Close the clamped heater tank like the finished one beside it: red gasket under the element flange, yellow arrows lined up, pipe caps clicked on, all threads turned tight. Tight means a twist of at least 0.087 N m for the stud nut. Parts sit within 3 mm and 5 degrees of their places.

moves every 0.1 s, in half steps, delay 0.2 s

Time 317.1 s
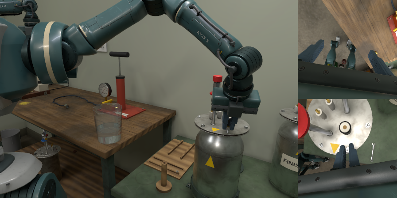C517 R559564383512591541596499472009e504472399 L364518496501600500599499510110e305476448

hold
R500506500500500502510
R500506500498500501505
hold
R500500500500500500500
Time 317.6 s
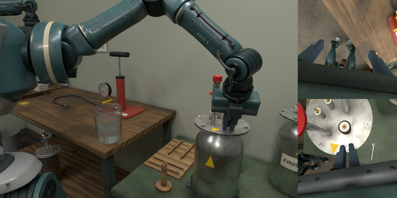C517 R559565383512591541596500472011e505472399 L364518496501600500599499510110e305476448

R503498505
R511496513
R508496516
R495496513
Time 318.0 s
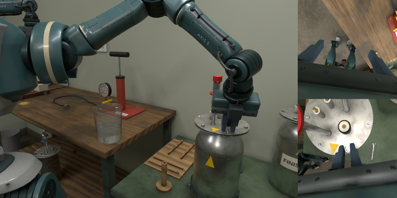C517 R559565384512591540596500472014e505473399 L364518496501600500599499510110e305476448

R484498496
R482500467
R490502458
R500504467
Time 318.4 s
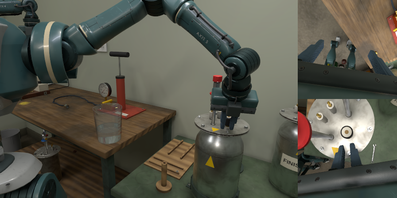C517 R559564386512591540596500472014e504471401 L364518496501600500599499510110e305476448

R513502497
R518504533
R508502541
R500506535
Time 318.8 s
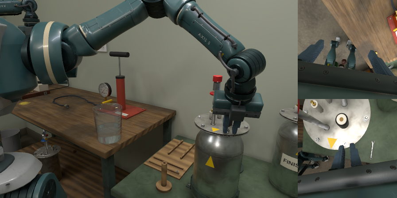C517 R559565380512591541596500472014e505474398 L364518495501600500599499510110e305476448

R486504499
R482498467500500500500e498494483
R486500455
R500504469
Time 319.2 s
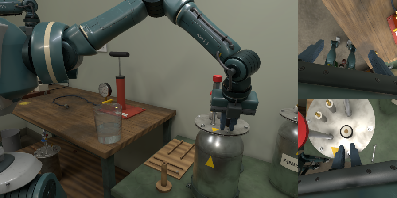C517 R559565386512591541596500472015e504472401 L364518496501600500599499510110e305476448

R512502501
R520502534
R512502544
R499504529
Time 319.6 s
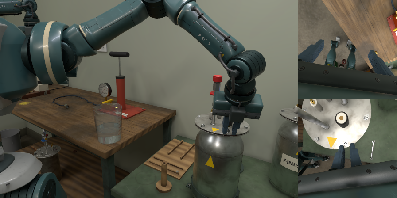C517 R559565380511591540596500472015e505473398 L364518496501600500599499510110e305475448

R486500499
R480498464
R485500453
R501500471
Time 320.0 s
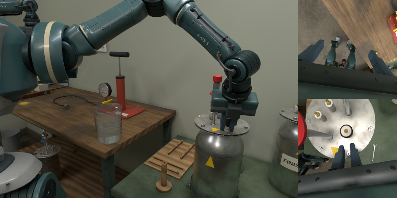C517 R559565385512591540596500472015e504472400 L364518496501600500599499510110e305476448

R514500503
R520502536
R512502544
R499504531
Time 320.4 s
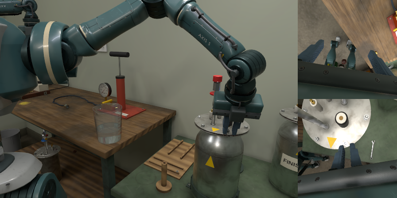C517 R559565380511591540596500472014e505474398 L364518496501600500599499510110e305475448

R486502499
R480498464
R487500453
R500500473
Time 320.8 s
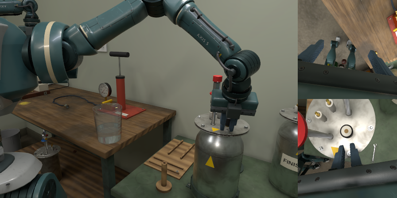C517 R559566386512591540596500473015e504472400 L364518496501600500599499510110e305476448

R514500503
R518502533
R512502544
R500504535e490486506
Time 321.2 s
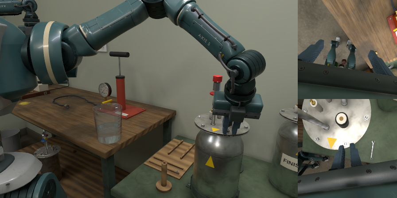C517 R559565380512591540596500472014e505474398 L364518496501600500599499510110e305475448

R487502501
R480498464
R486498455
R501502471
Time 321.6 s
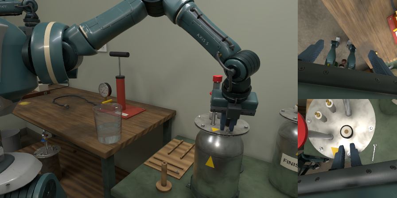C517 R559566386512591540596500472015e504472400 L364518496501600500599499510110e305476448

R514500503
R520500534
R510502542
R499504529
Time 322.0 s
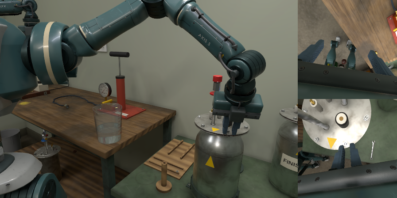C517 R559565380511591540596500472014e505474398 L364518496501600500599499510110e305476448

R486502499
R480498466
R486498455
R501502471
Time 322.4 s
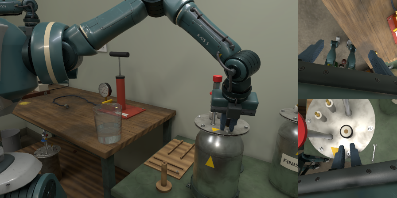C517 R559566386511591540596500472015e504472400 L364518496501600500599499510110e305476448

R514500503
R518500533
R510502542
R498504526
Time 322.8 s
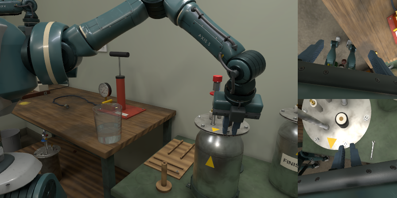C517 R559565380511591540596500472014e505474398 L364518496501600500599499510110e305476448

R486504499
R482498467
R488498458
R501500471e506508483
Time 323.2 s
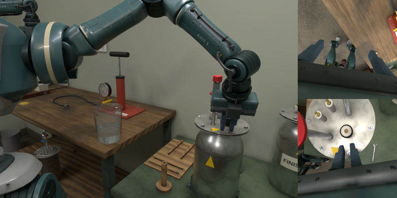C517 R559566386511591540596500472015e504472400 L364518496501600500599499510110e305476448

R514500503
R518502533
R515502539
R512504526
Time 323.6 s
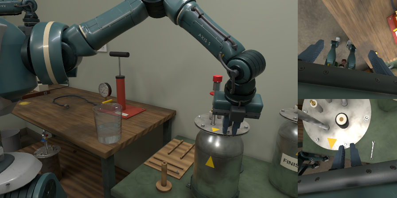C517 R559565380512591540596500472014e505473398 L364518496501600500599499510110e305476448

hold
hold
R500500500
R496500501
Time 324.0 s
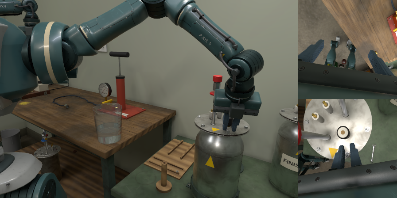C517 R561566386511591540596500472014e505473400 L364518496501600500599499510110e305476448

R486500505
R482500491
R482498467
R488500458
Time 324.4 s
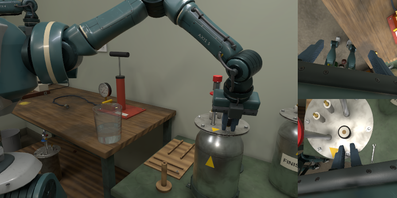C517 R560566386511591540596500472014e504472400 L364518496501600500599499510110e305476448

R500502473
R516500504
R518502533
R509502539
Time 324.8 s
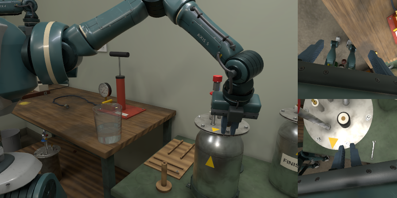C517 R558565380512591540596500472014e505473398 L364518495501600500599499510110e305476448

R499504531
R486502499
R482498467
R488498458
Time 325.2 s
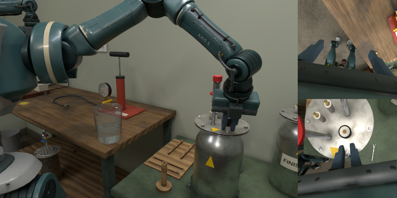C517 R560566386511591540596500472014e504472400 L364518496501600500599499510110e305476448

R500502473
R516500504
R519502532
R509502539
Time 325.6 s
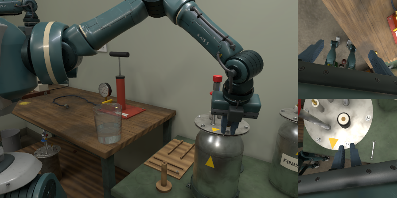C517 R558565380512591540596500472014e505473398 L364518495501600500599499510110e305476448

R497504528
R486502499e493486494
R482498467
R488498458
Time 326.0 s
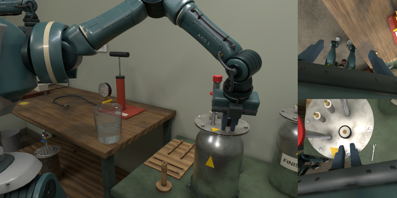C517 R560566386511591540596500472014e504473401 L364518496501600500599499510110e305476448

R501502471
R516500504
R519502532
R509502537
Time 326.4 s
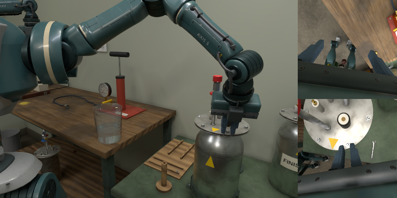C517 R558565380512591540596500472014e505473398 L364518495501600500599499510110e305475448

R498504526
R486502499
R481498468
R489498460
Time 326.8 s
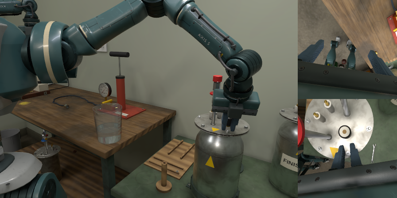C517 R560566386511591540596500472014e504472400 L364518496501600500599499510110e305475448

R500502473
R516500504
R519502532
R509500537
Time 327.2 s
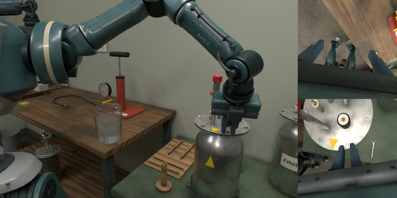C517 R559565380512591540596500472014e505473398 L364518495501600500599499510110e305475448

R498504526
R486502499
R481498468
R489498460
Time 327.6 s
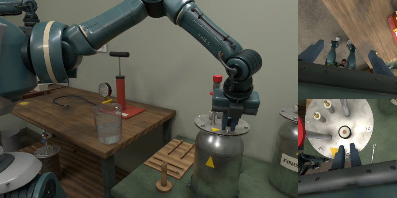C517 R560566386511591540596500472014e505472400 L364518496501600500599499510110e305475448

R500502473
R516500502
R519502532
R507502537
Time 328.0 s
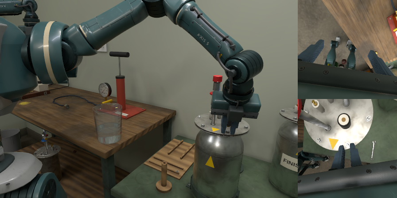C517 R558565380512591540596500472014e505473398 L364518495501600500599499510110e305475448

R497504530
R487504501
R483498469e498494483
R489498460
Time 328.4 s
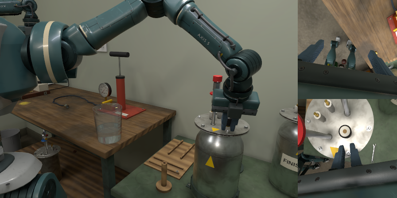C517 R560566386511591540596500472014e505472401 L364518496501600500599499510110e305475448

R499502463
R513500497
R517500529
R507502537
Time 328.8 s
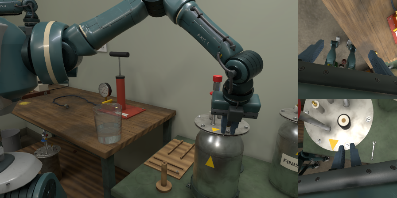C517 R559565380512591540596500472014e505473398 L364518495501600500599499510110e305475448

R496504534
R485508509
R484504473
R491498461
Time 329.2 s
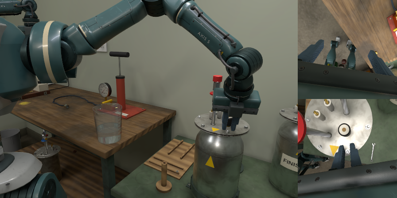C517 R560565386511591540596500473014e504472400 L364518496501600500599499510110e305475448

R499502461
R511500497
R517500531
R509500537
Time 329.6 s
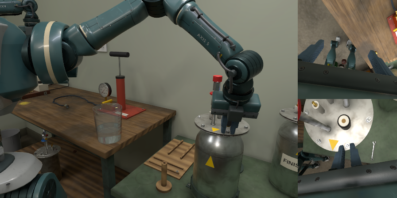C517 R559565380511591540596500472014e505473398 L364518496501600500599499510110e305475448

R496504532
R490508514
R497504487500500500503
R499498479
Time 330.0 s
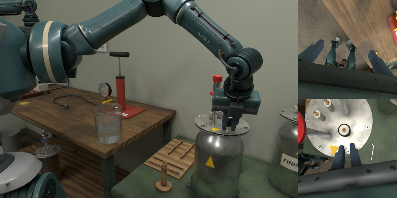C517 R560565386511591540596500472014e504472400 L364518496501600500599499510110e305475448

R500500485
hold
R500500500
hold
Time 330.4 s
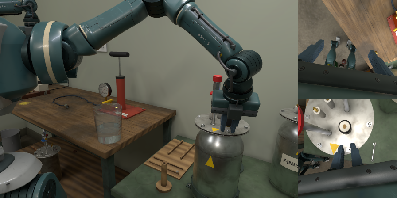C517 R559566383511591540596500473017e505473399 L364518496501600500599499510110e305475448

hold
hold
R502502500500510498500
R504502501500518498500
R502502499500520498500
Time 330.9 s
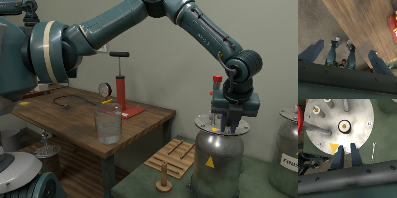C517 R559566383511591540596500472017e505473399 L364518496501600500599499510110e305475448

R502502499500518500500
R502502500500510500500
hold
hold
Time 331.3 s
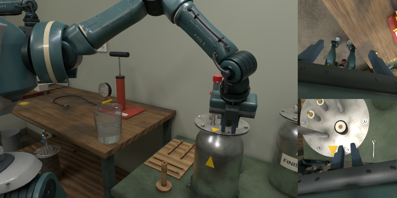C517 R560566383517591538591500460017e504471400 L364518496501600500599499510110e305475448

R500502500500500500483
hold
hold
hold
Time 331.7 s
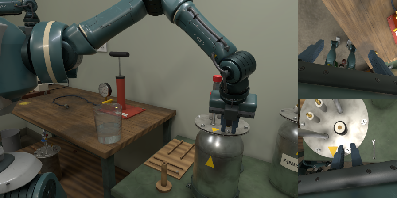C517 R560566383518591538591499458014e504471400 L364518496501600500599499510110e305475448

R500502498500502500500
R502502499500514500500
R502504499498528500500
R504504499498534500500e488484507
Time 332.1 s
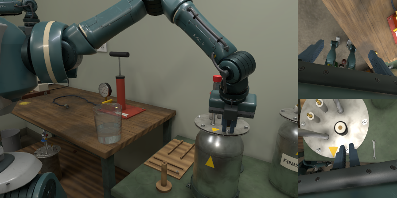C517 R560566384518591538591500458010e504471401 L364518496501600500599499510110e305475448

R504504499500536500500
R504504499500536500500
R504504499500534500500
R504504499500532500500
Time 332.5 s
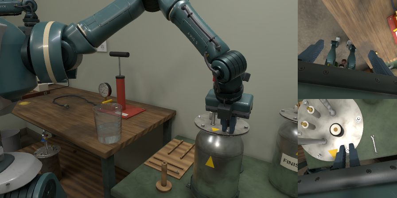C517 R560566383526591533579500438010e502468402 L364518496501600500599499510110e305476448

R502504499500530500500
R502504499500518500500
hold
hold
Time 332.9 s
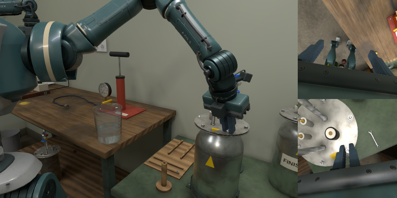C517 R560566383533591526562500421010e500466405 L364518496501600500599499510110e305476448

R502504500500500500510
R502504500500500500505
hold
hold
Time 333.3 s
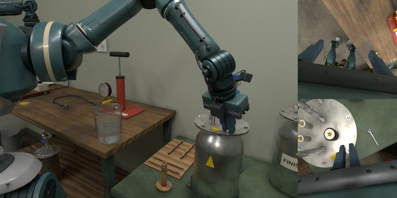C517 R560566383534591525560500420011e500466405 L364518496501600500599499510110e305476448

R501504502500494500500
R500504502500480500500
R500504502500470500500
R498504501500464500500
